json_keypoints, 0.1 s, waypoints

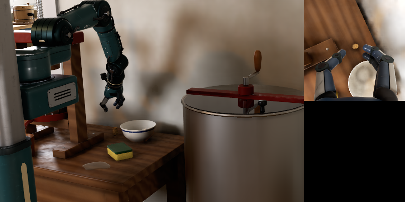R 637 143 126, 35 43 -83, 90 -40 17, 34, tips 0 -25 122, 10 24 123, -10 24 123. Camera -934 -996 626, 83 50 -24, 51 -86 -5
{"arm": {"points": [594.5, 91.0, 225.4, 612.9, 153.7, 121.1, 661.3, 131.9, 130.5], "thumb": [0.0, -24.7, 122.1], "index": [9.7, 23.6, 123.0], "middle": [-9.7, 23.6, 123.0]}}

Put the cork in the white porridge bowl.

{"arm": {"points": [601.6, 97.2, 199.7, 620.8, 159.5, 95.3, 669.1, 136.8, 104.7], "thumb": [0.0, -24.9, 122.1], "index": [9.7, 23.9, 123.1], "middle": [-9.7, 23.9, 123.1]}}
